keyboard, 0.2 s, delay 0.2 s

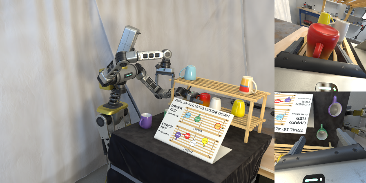R 197 475 1744, -1 100 -7, -87 3 48, 100. L 529 639 1942, 81 14 -57, -57 0 -82, 100. Base. Camera 784, 1 29 96, 100 -3 0

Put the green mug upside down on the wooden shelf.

R> d6 f10 w10 z10 L> a21 r4 w15
